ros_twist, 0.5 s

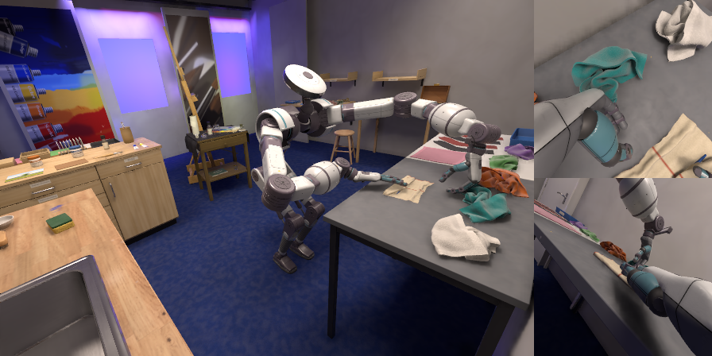R 598 61 765, 37 23 -90, 78 45 43, 35, tips 73 128 92, 38 177 119, 6 190 126. L 846 195 851, -68 -13 -72, -73 16 66, 31, tips 21 -32 153, 30 -83 154, 6 -84 155. Base. Camera 1107 -1068 1407, -72 57 -41, 65 76 -8

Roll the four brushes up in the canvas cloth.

right_twist: {linear: {x: 0.038, y: -0.009, z: 0.054}, angular: {x: -0.08, y: 0.18, z: -0.05}}
right_gripper: {position: 0.035}
right_thumb: {thumb_x: 0.000, thumb_y: 0.000, thumb_z: 0.000}
right_index: {index_x: 0.000, index_y: 0.000, index_z: 0.000}
right_middle: {middle_x: 0.000, middle_y: 0.000, middle_z: 0.000}
left_twist: {linear: {x: 0.002, y: -0.001, z: 0.000}, angular: {x: 0.00, y: 0.00, z: 0.00}}
left_gripper: {position: 0.030}
left_thumb: {thumb_x: 0.000, thumb_y: 0.000, thumb_z: 0.000}
left_index: {index_x: 0.000, index_y: 0.000, index_z: 0.000}
left_middle: {middle_x: 0.000, middle_y: 0.000, middle_z: 0.000}
cmd_vel: {linear: {x: 0.000, y: 0.000}, angular: {z: 0.000}}
